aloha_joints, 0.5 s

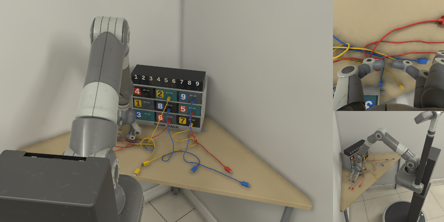R joints -3 55 6 94 -10 34 -94, 642 90 17, 3 8 -100, -3 100 8, 15, tips 0 -20 158, 30 120 161, 0 18 160, -30 124 157. Torso joints 812. Base. Camera -419 -239 955, 80 10 -59, 12 -99 -1
[-0.045, 0.962, 0.100, 1.634, -0.171, 0.595, -1.634, 0.10, 0.000, -0.020, 0.158, 0.030, 0.120, 0.161, 0.000, 0.018, 0.160, -0.030, 0.124, 0.157, 0.812, 0.000, 0.000, 0.000]

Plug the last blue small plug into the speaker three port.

[-0.041, 0.925, 0.103, 1.648, -0.178, 0.621, -1.640, 0.10, 0.000, -0.021, 0.158, 0.030, 0.125, 0.156, 0.000, 0.018, 0.160, -0.030, 0.124, 0.157, 0.812, 0.000, 0.000, 0.000]
